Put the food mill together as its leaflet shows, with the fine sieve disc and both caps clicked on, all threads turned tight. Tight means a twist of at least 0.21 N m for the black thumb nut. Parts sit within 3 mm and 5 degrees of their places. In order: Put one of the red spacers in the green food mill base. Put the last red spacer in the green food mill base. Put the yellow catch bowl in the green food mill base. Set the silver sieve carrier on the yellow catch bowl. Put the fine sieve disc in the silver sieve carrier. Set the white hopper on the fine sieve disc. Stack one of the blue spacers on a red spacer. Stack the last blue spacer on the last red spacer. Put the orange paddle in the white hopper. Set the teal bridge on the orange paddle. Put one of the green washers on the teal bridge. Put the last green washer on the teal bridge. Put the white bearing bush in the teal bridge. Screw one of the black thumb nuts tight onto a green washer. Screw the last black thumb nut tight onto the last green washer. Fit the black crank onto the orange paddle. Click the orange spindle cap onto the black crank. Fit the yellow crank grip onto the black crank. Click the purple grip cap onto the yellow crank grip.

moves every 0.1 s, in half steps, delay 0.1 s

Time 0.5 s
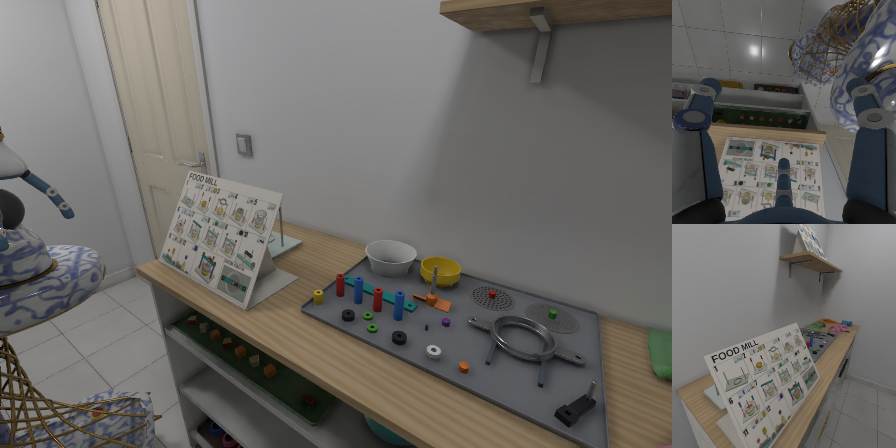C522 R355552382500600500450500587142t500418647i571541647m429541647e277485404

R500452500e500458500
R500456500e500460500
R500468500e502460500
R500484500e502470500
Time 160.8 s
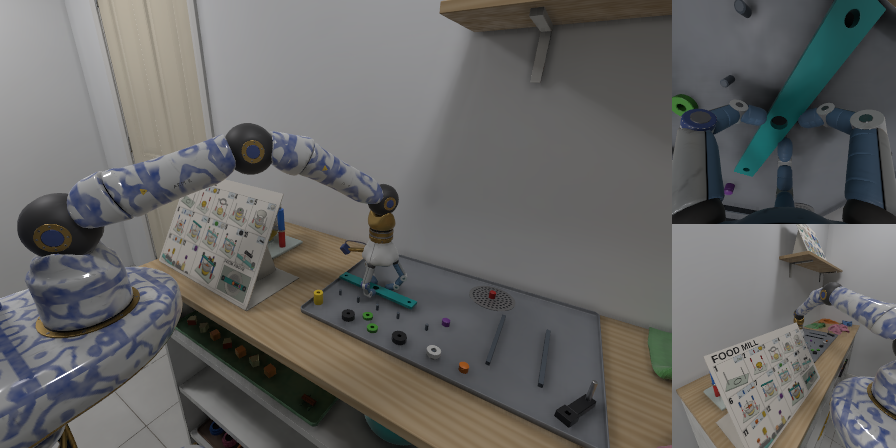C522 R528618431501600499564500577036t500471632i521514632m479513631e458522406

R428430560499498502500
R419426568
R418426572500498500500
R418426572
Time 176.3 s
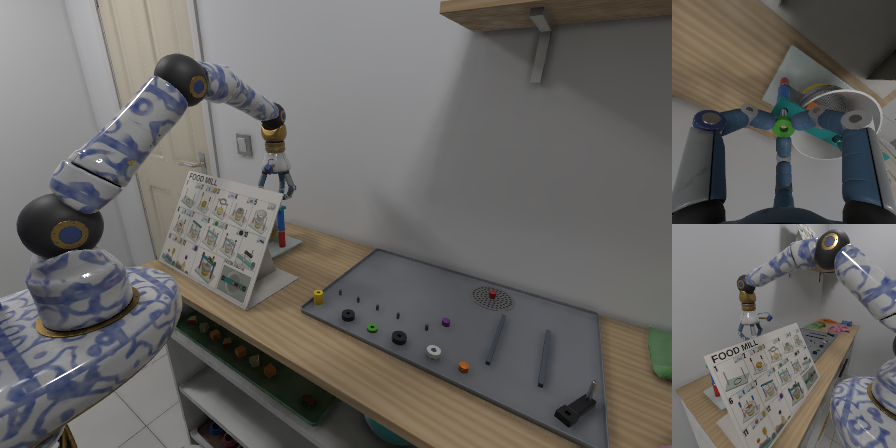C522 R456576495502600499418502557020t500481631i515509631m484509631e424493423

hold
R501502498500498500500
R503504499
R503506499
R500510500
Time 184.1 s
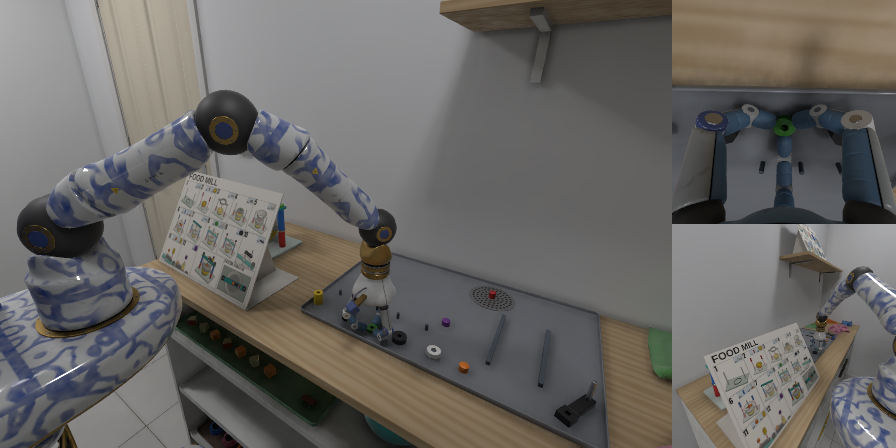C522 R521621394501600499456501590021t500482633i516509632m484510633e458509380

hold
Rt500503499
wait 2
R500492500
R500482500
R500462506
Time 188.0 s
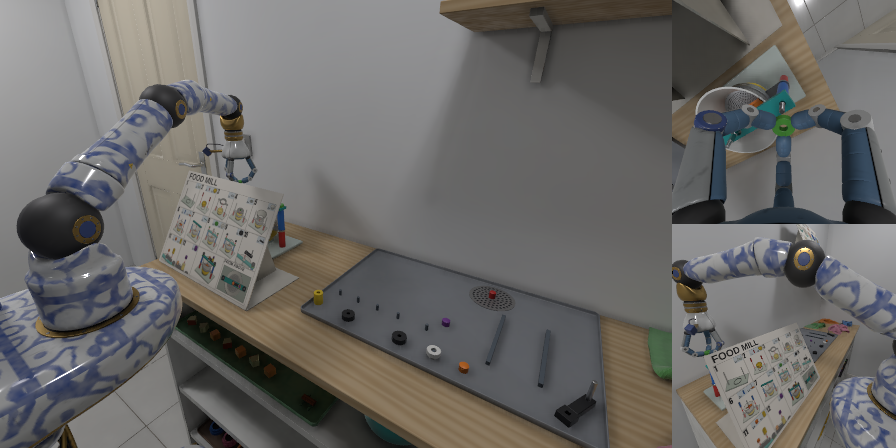C522 R416573524500600499516501599020t500482632i516508632m485508632e401506445

R500508500
hold
hold
hold
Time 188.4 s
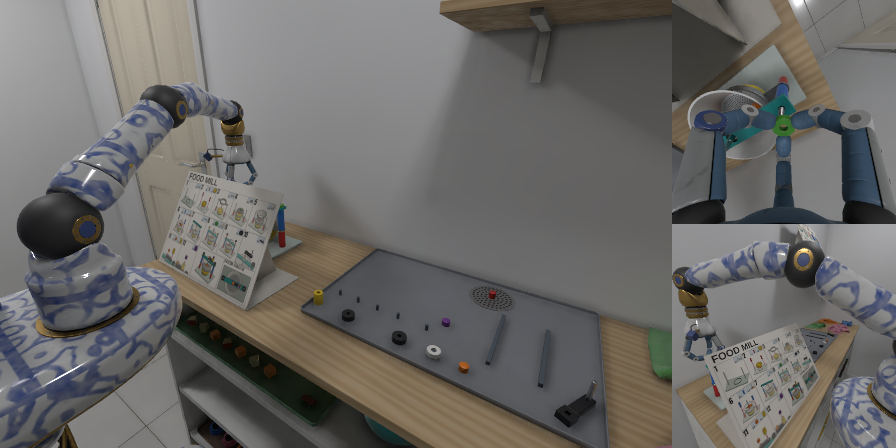C522 R416576524500600499516501599020t500482632i516508632m485508632e402506445

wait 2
R499504496
R498508493
R499508496
R501508498
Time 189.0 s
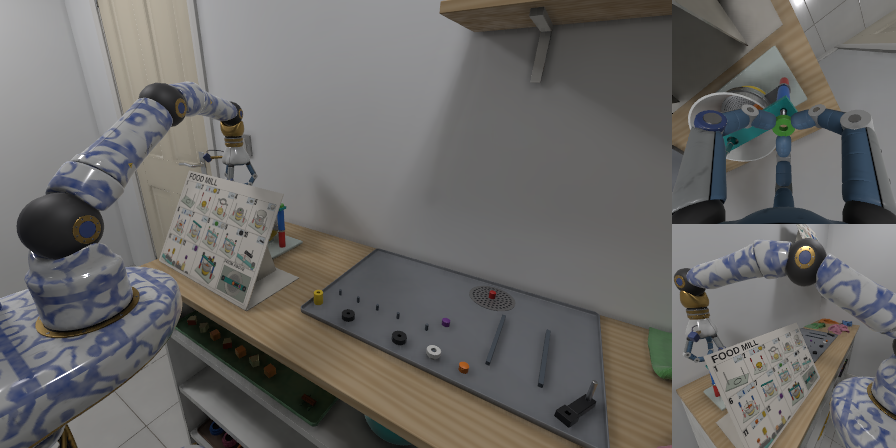C522 R416577523500600499516501599020t500482632i516508632m485508632e402505445

R500510500
R500508500
R500506500
hold
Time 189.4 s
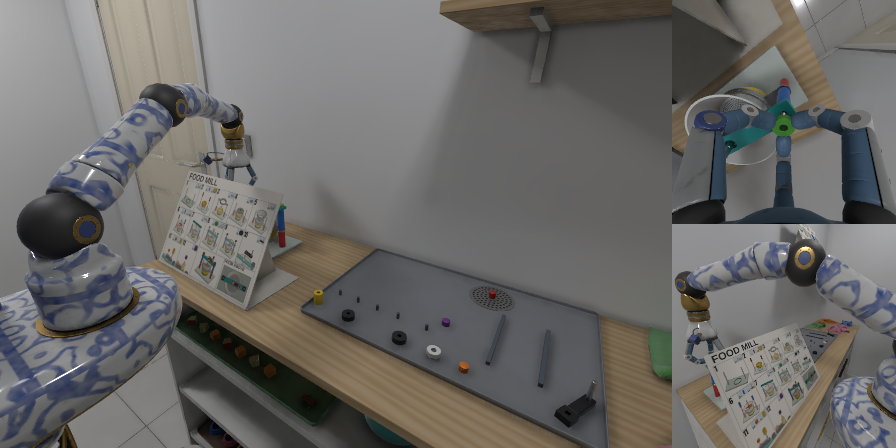C522 R416579523500600499516501599020t500482632i516508632m485508632e402506445

hold
R500500500
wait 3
R501504498i496496497
R501510498
R500514500
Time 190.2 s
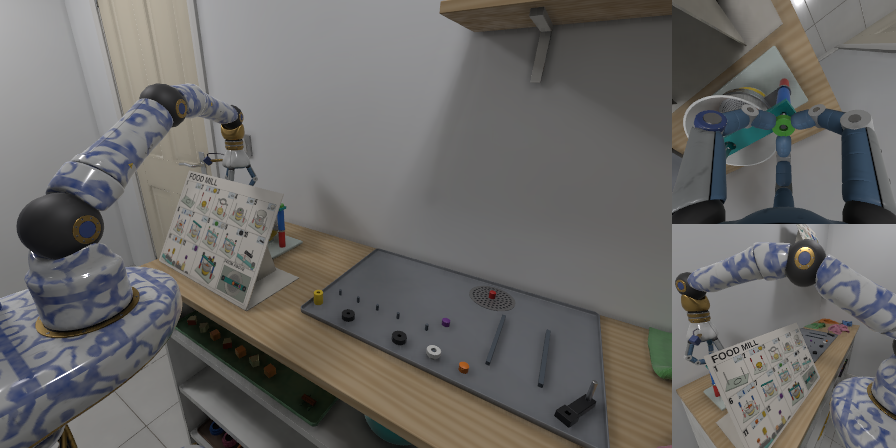C522 R416579523500600499516501599020t500482632i516508632m485508632e402506445

R500516500
R500514500
R500510500
R501506498
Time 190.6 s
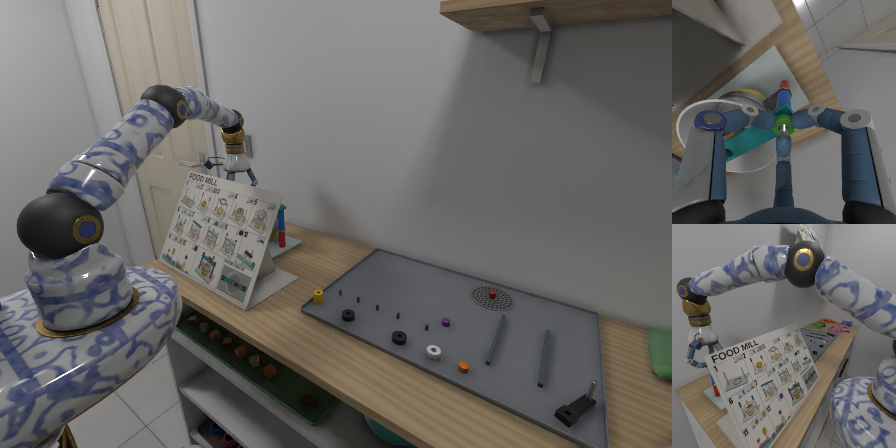C522 R416583523500600499516501599020t500481632i516507632m485508632e402506445

hold
hold
hold
Rt500502499i498499499m502499499
Rt500501500i499500500m501500500
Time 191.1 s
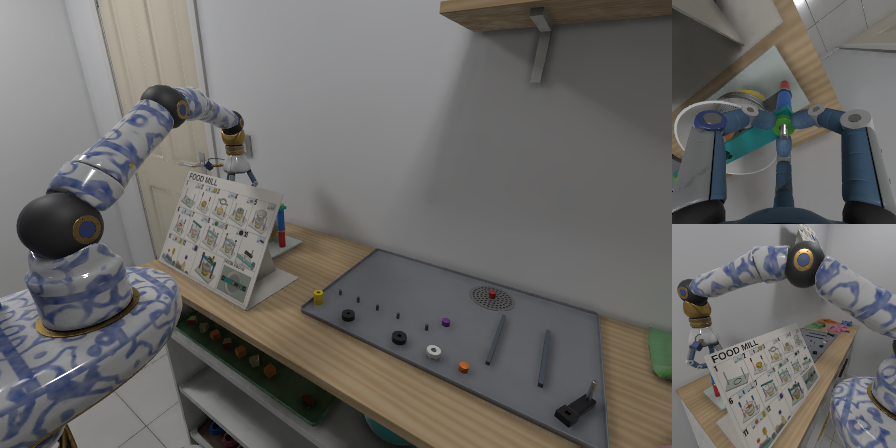C522 R416583523500600499516501599020t500481632i516507632m485509632e402506445

Rt500499500i501500500m499500500
Rt500498500i501501500m498501500
Rt500497500i502501500m498501500
Rt500497500i503501500m497501500
Rt500494500i505503500m494503500
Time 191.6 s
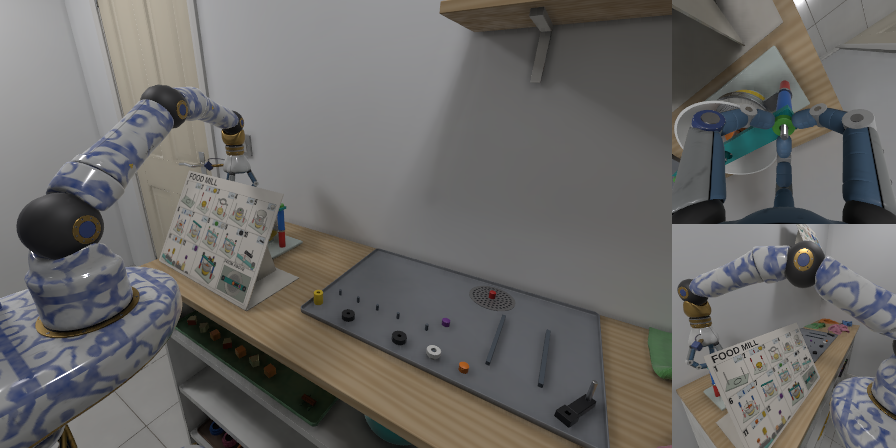C522 R416583523500600499516501599023t500480632i517509632m483510632e402506445

Rt500494501i505504501m494503501
Rt500495501i504504501m494503501
Rt500497501i501502501m496503502
Rt500501500
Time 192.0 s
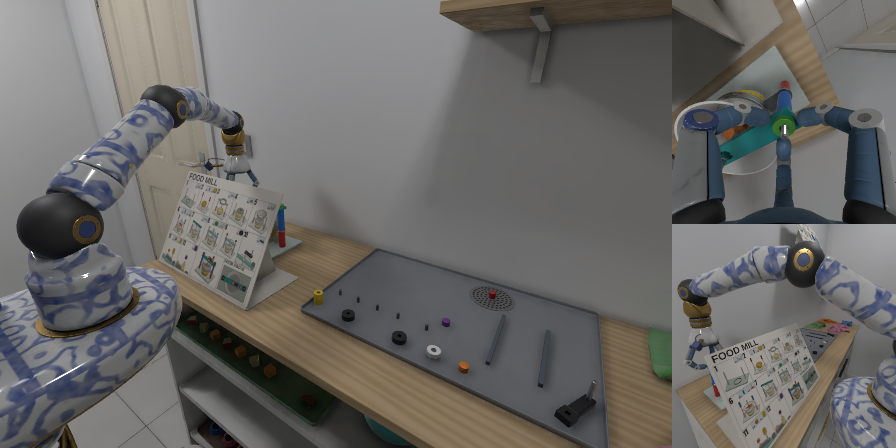C522 R416583523500600499516501599035t500473633i522512632m479512632e402506445

Rt500502500i499500500
hold
hold
R500488500
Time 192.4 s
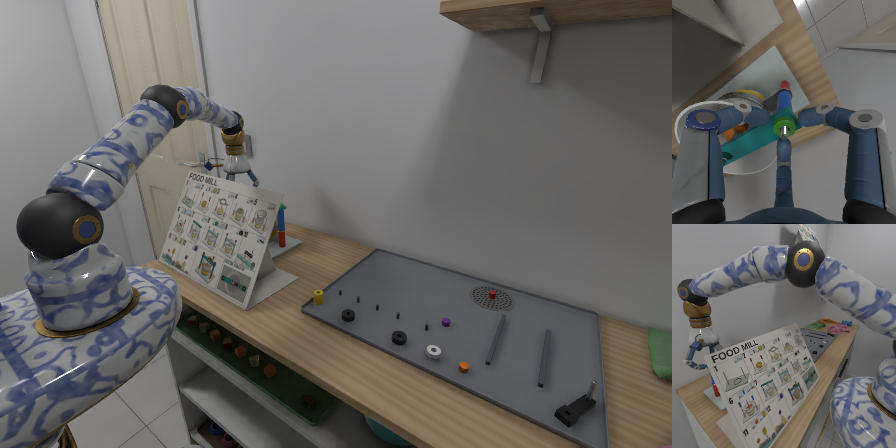C522 R416583523500600499516501599035t500475633i522513633m477513632e402506445

R503470499
R512450489m501499500
R525442475
R545454460500494500500m502499499
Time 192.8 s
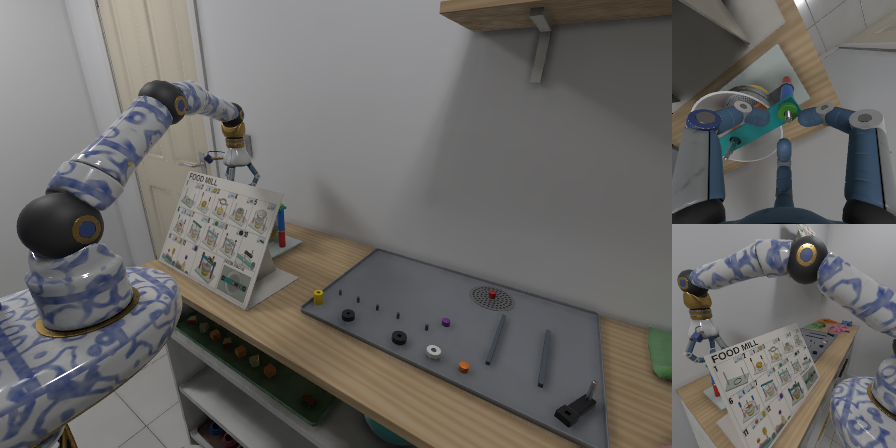C522 R418576522500600499516501599036t500475633i522513633m476514633e402504444

R562476447500488500500
R577490433500486500500
R587496419500486500500
R591498416498486499500
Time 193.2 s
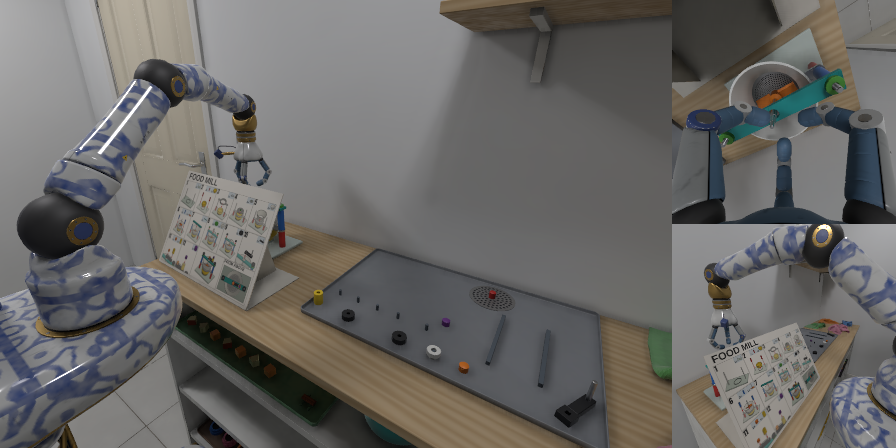C522 R433571509500600500508500600035t500475633i522513633m478513632e408494434

R592500417498486499500
R594500417498486499500
R593500417500486500500
R593500417500486500500
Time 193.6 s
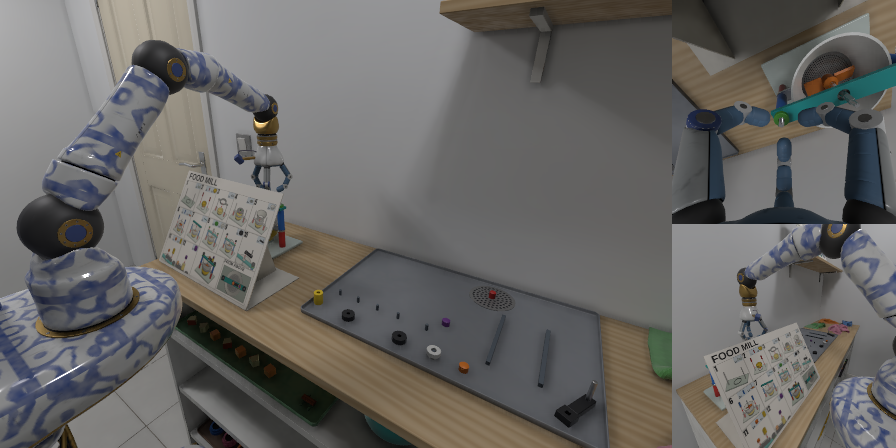C522 R453571490500600500497500600035t500475633i522513633m478513632e415487422

R593500417498486499500
R593498417498486499500
R593498417498486499500
R593500417500486500500
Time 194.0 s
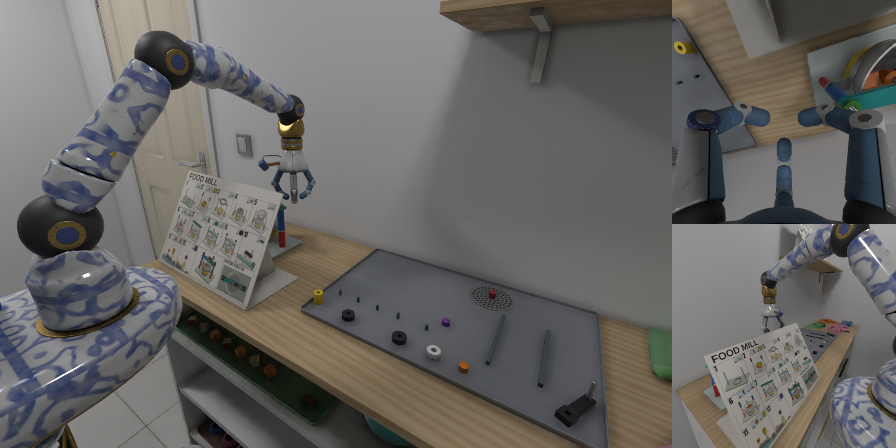C522 R470571474500600500487500599035t500475633i522513633m478513632e422485413

R592500419501486498500
R594500419499486497500
R591500420498488499500
R584500424500488500500
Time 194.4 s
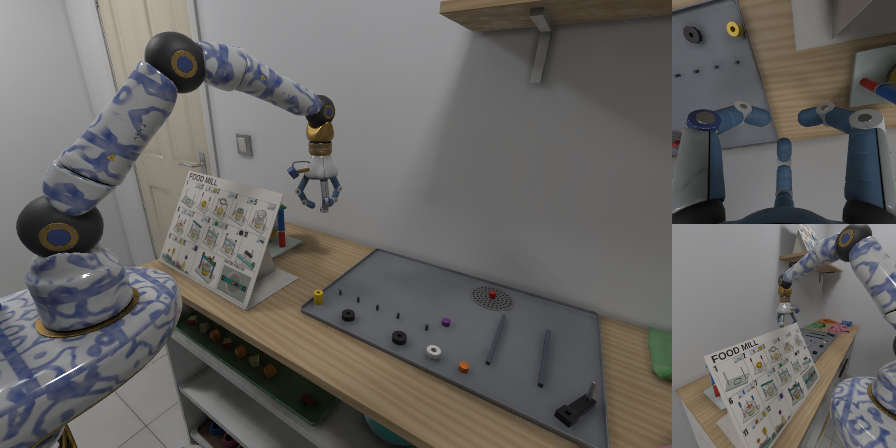C522 R493571453500600500475501597035t500475633i522513633m478513632e431486406

R572500435501488498500
R551498454501492498500
R530498472500496500500
R514500488
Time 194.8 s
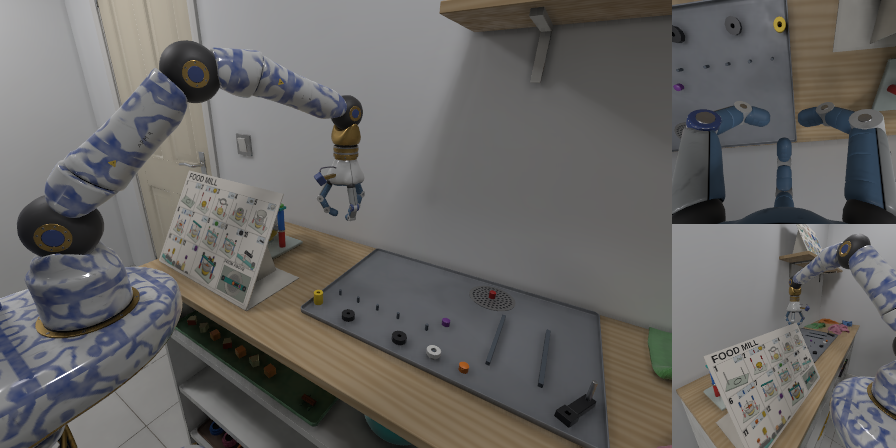C522 R506571441500600500468500595035t500475633i522513633m478513632e438490401

hold
hold
hold
Rt500498502i502501502m499501502
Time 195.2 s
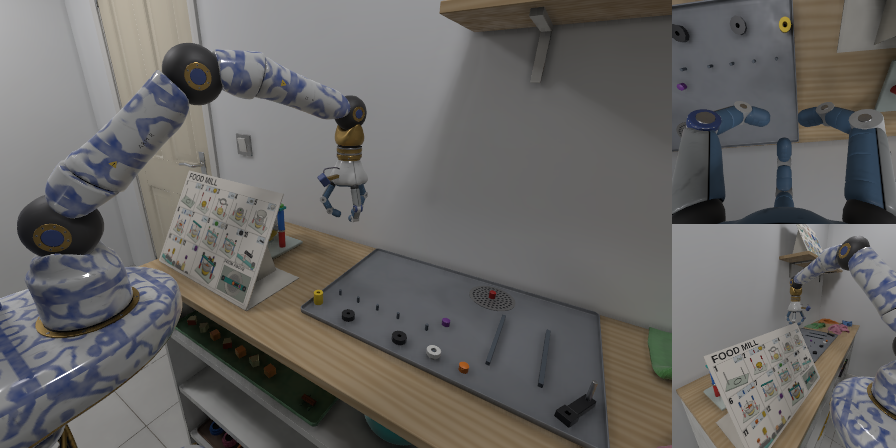C522 R508571440500600500468500595035t500475633i522513633m478513632e439491400

Rt500486510i512507510m488507510
Rt500468515i530517516m470517516
Rt500454512i540523512m460523512
Rt500458504i536520504m464520504
Rt500474498i522513498m478512498
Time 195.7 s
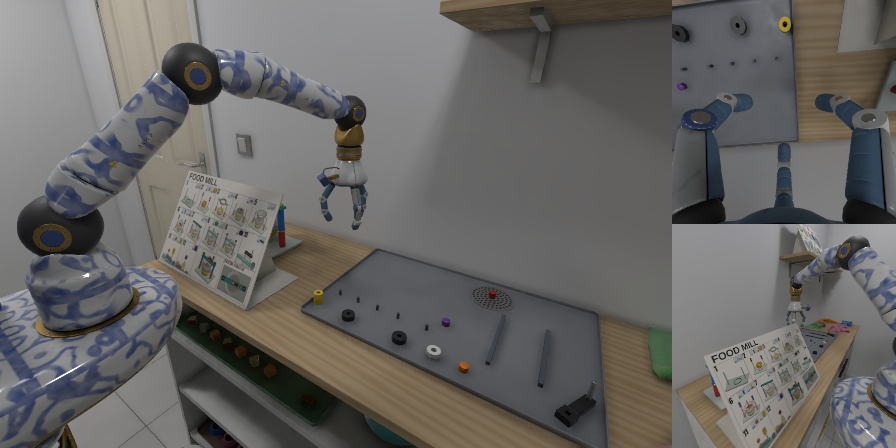C522 R508571440500600500468500595097t500444648i549528649m451529648e439491400

hold
hold
hold
B500497500
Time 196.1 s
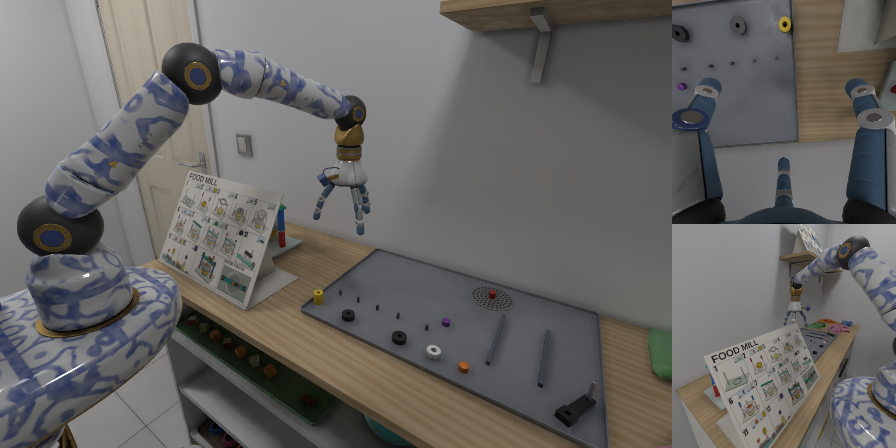C522 R508571440500600500468500595142t500418647i570541647m430540647e439491400

B500490500
B500484500
B500485500
hold
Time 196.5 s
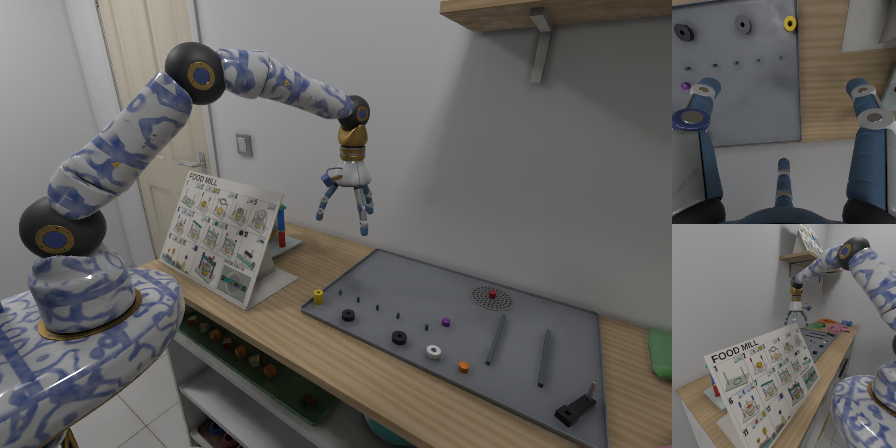C522 R511571438500600500468500595142t500417646i570541647m430540647e442491398

hold
hold
hold
hold
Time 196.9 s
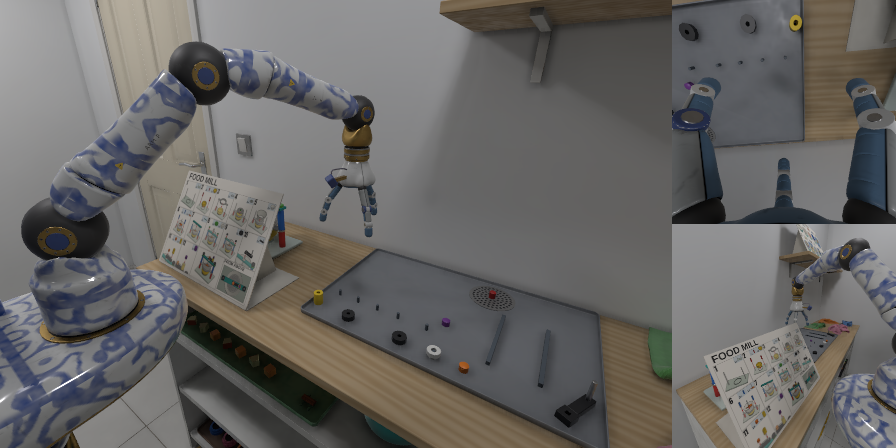C522 R512571437500600500468500595142t500417646i570541647m430540647e444491397

hold
R501502496t500503500i499499500m502499500
R505504491t500508500i494496500m507496500
R508506490500498500500t500513500i490494500m511494500
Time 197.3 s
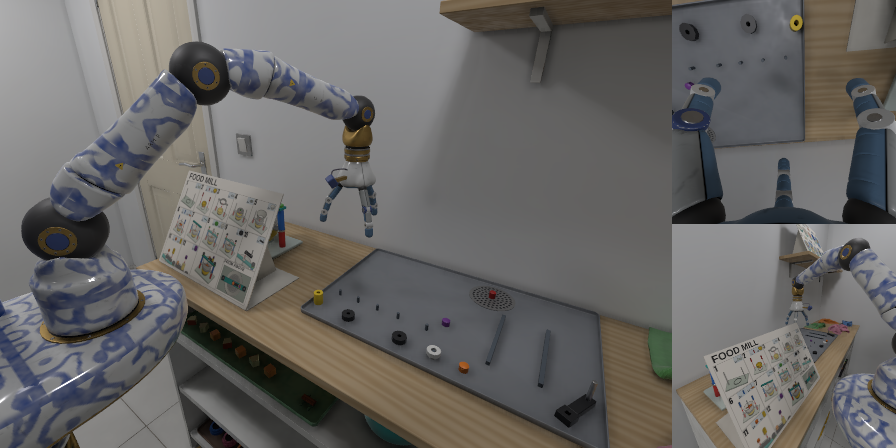C522 R513571437500600500468500595142t500418646i570541647m430540647e444491397

R508506488t500511500i491495500m510494500
R510508482500498500500t500508500i491495500m510495500
R513512475500496500500t500506500i491495500m510495500
R517516468500496500500t500505500i491495500m510494500
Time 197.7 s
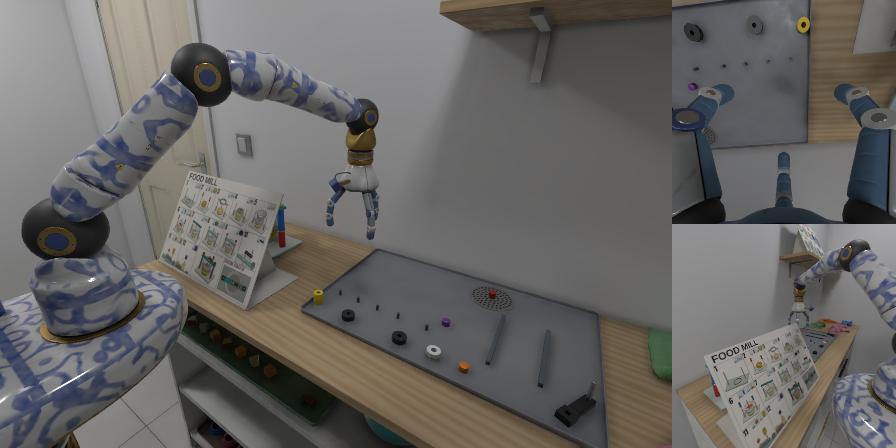C522 R515573433500600500467500594119t500432647i559534647m442533647e445492396

R522518465500496500500t500505500i491495500m510494500
R523522461500494500500t500507500i491495500m510494500
R525524456500494500500t500508500i491495500m510494500
R526522454500494500500t500509500i491494500m510494500
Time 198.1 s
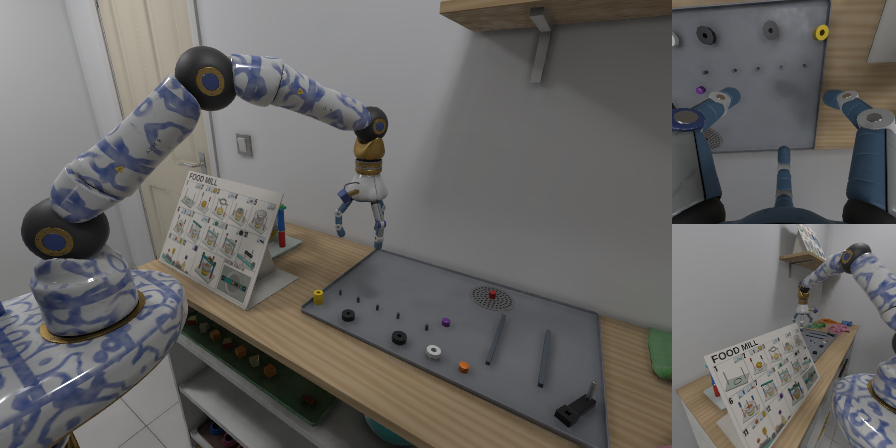C522 R518576427500600500464500593099t500438647i549529647m453527647e448493393

R527522456498494499500t500508500i490494500m510494500
R527524456498494499500t500508500i490494500m511494500
R527522456501494498500t500508500i489494500m511494500
R526524454501494498500t500511500i489494500m505497500
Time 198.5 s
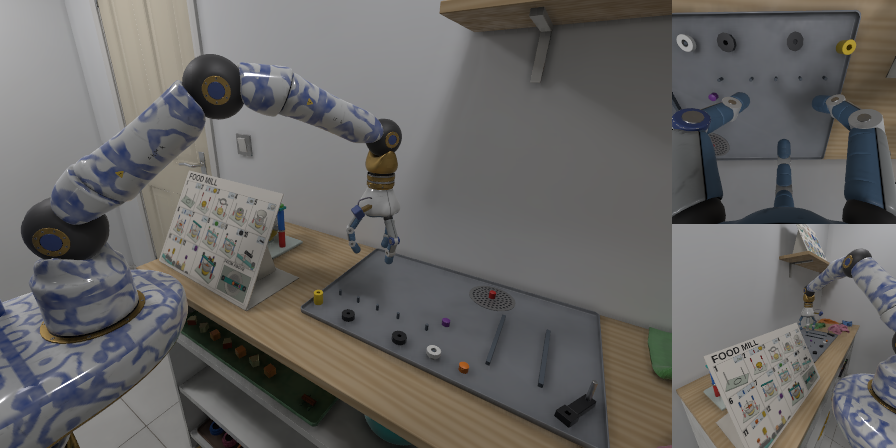C522 R525582416500600499459500591071t500450647i537521647m466519647e452496389

R525524456500494500500t500512500i495497500m505497500
R527524456500494500500t500512500i495497500
R527522456500494500500t500506500i498499499m502499499
R525522456498494499500t500508497i486492495m513493495
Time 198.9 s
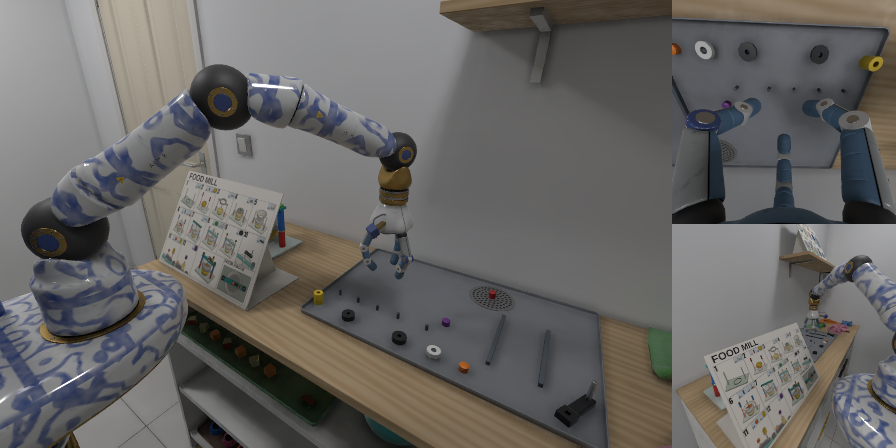C522 R531587406500600500454500589050t500464647i528516647m474515647e456500384

R525522456499494497500t500502500i498499500m501500500
R525524456500494500500t500503499i497498499m503498499
R528522454500494500500t500511497i489494495m510494495
R528524454500494500500t500502501i503502501m496502501
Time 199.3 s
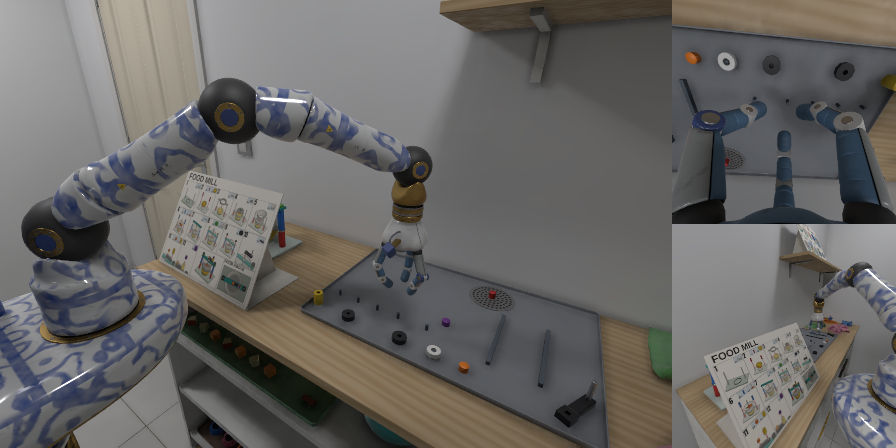C522 R536592396500600500450500587038t500469646i522512646m479513645e461506380

R525524456501494498500
R525524456499494497500
R526522458498494499500
R526522460500496500500
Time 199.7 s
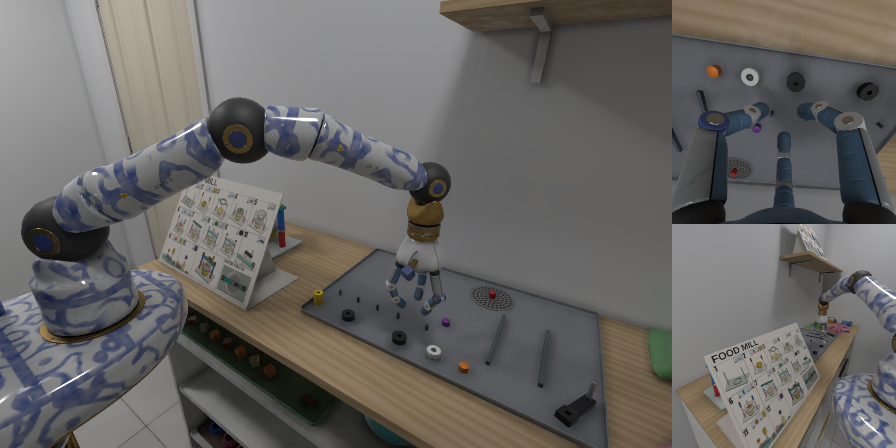C522 R541597387500600500447500585037t500472646i522513646m477513646e465512376

R523520463500496500500
R519516468501496498500
R516514471501496498500
R511510478
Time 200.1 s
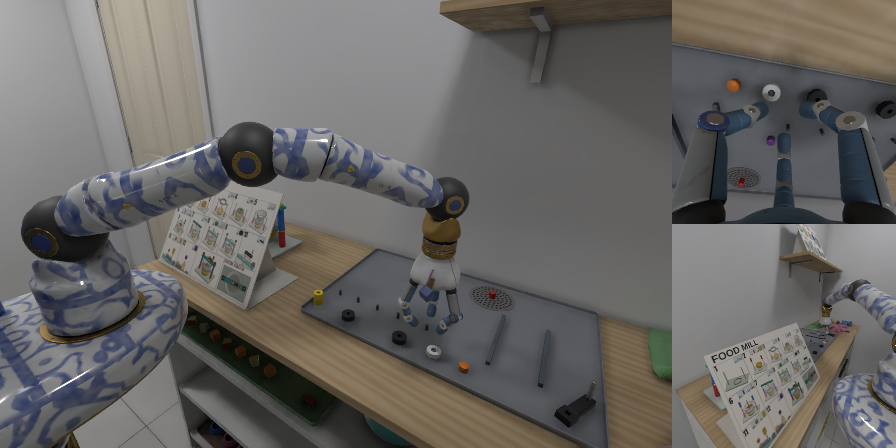C522 R547602378500600500443500582041t500471647i524514647m475515646e468520372

R509508486498498499500
R507504492
R504504493
R502502494500500500500
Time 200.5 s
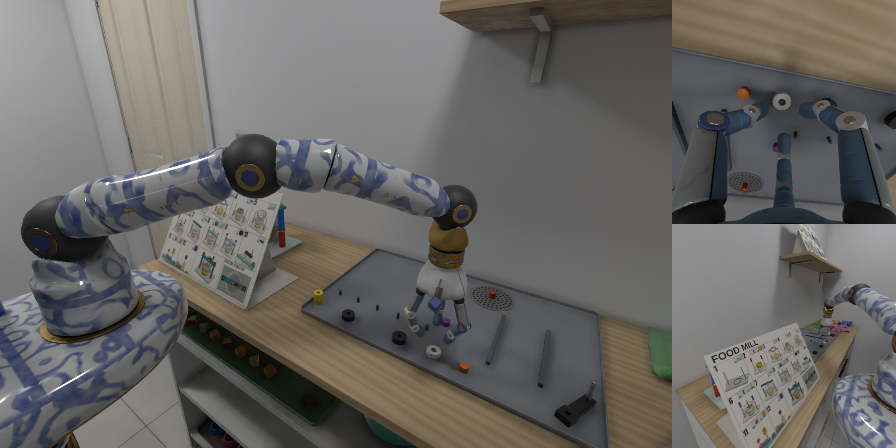C522 R549604375500600499442501581041t500471647i525514647m475515646e470524371

hold
R500500500
hold
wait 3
R500510500
